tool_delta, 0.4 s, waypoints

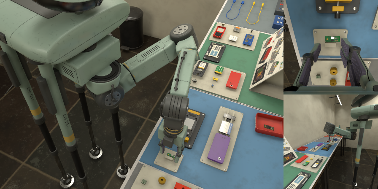R 94 849 530, 0 100 0, 90 0 -43, 48. Base. Camera 897, -1 72 69, 100 1 0

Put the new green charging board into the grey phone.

R513523516500500501500
